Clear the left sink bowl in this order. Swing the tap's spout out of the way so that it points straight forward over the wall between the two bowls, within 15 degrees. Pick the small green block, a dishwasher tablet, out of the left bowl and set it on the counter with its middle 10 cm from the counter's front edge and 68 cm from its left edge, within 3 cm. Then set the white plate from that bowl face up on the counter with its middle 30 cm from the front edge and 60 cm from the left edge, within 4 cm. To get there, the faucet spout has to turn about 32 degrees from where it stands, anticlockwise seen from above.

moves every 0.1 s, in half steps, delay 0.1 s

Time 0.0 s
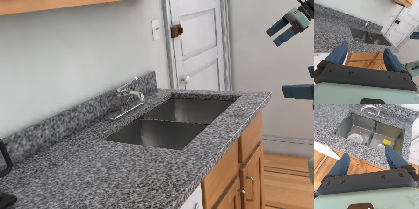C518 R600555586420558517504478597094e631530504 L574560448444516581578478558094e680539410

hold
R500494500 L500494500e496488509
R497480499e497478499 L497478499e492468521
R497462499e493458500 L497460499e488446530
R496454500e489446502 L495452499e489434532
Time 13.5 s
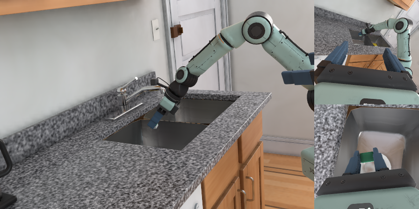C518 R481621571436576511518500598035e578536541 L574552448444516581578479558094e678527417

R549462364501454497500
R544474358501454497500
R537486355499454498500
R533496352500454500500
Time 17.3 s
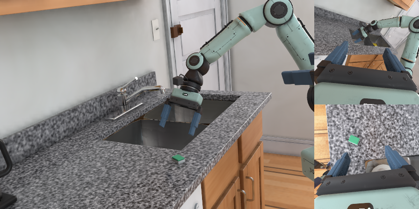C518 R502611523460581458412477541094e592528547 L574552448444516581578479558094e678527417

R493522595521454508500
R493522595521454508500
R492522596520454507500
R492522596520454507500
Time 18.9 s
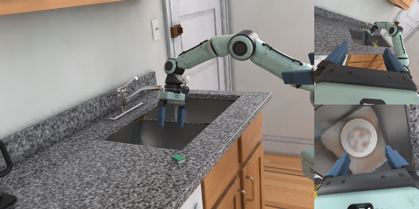C518 R498631582483593469430466437094e568555561 L574552448444516581578479558094e678527417

R516634523516464507500
R517620513513470506500
R514594508510478506500
R509562504507486503500
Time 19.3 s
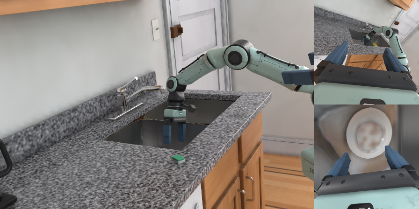C518 R500651587486596474446471421094e565563564 L574552448444516581578479558094e678527417

R504532502504492502500
R501514502
hold
hold
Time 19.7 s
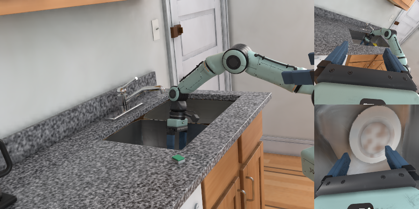C518 R502659587486596476452472417094e564566565 L574552448444516581578479558094e678527417

hold
R500518500
R500538500
R500558500
R499566498
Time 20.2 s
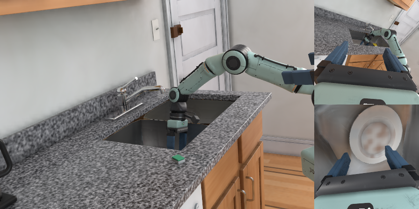C518 R502660587486596476453472417094e563567565 L574552448444516581578479558094e678527417

R498566497498500501500
R496558489493500504500
R488536477485500509500
R479512464474500515500
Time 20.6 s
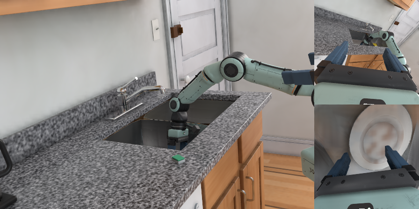C518 R501671587486596475453471417094e561574566 L574552448444516581578479558094e678527417

R476496459469500518500
R476488459467500519500
R481488467472500516500
R486490476479500512500
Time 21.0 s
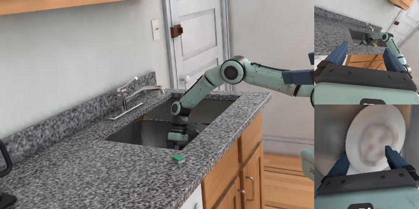C518 R498673581478589461456455422094e563577571 L574552448444516581578479558094e678527417

R492492486
R496496493493500504500
R499498498
hold
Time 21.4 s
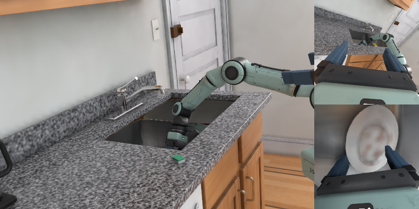C518 R496671578473584453459446427094e564578573 L574552448444516581578479558094e678527417

hold
hold
R500500500500500500460
R500500500500500500460
R500500500500500500460
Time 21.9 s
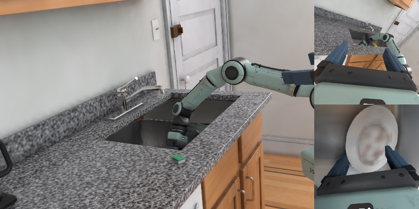C518 R496671578473584453459446427089e564578573 L574552448444516581578479558094e678527417

R497498495498500501460
R493496488498500501460
R483494471495500503478
hold
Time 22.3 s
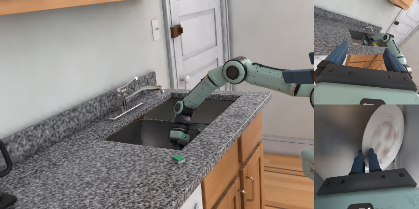C518 R499671582473585454458447426016e565578574 L574552449444516581578479558094e678527417

hold
hold
hold
hold
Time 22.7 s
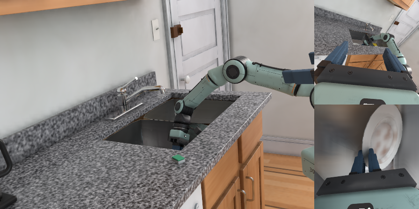C518 R499671582473584454458446427015e565578574 L574552448444516581578479558094e678527417

R483490471496500500500
R484474472494500501500
R486454476491500505500
R488444479488502507500
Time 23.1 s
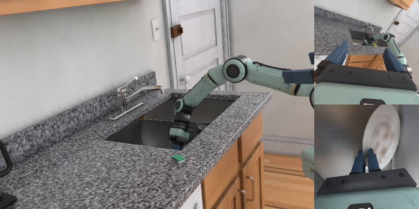C518 R498668581473583452459445427013e565577574 L574552448444516581578479558094e678527417

R490436483485502509500
R491428489480504510500
R496416498479506512500
R500404504478508513500
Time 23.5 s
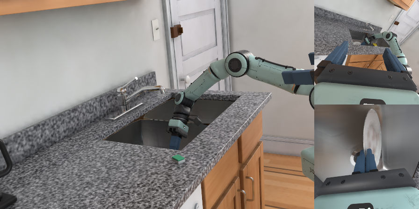C518 R497657579468577444462436434005e568573576 L574552448444516581578479558094e678527417

R506390515478508513500
R506374515477508516500
R507368517477510516500
R505364513477514516500
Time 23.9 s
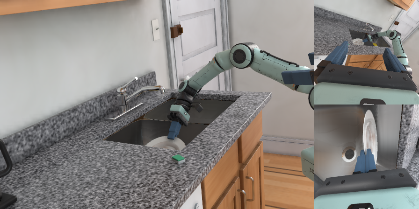C518 R498640581460567438464426443004e573566578 L574552448444516581578479558094e678527417

R502358508480516514500
R496354498484518512500
R487358478487520510500
R474370453489524509500
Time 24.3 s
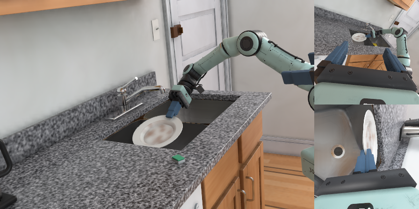C518 R498621582451559435465419453004e580555578 L574552448444516581578479558094e678527417

R457404419489528509500
R445438395492530510500
R436474377492530507500
R433494372494530506500
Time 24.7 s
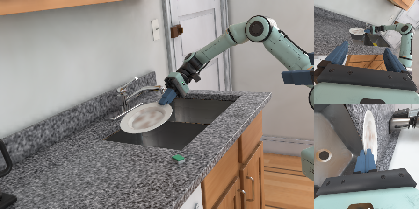C518 R491603570437552442462415464004e586543571 L574552448444516581578479558094e678527417

R432504370494528506500
R432506370495528508500
R432506370495528508500
R435506371497528507500
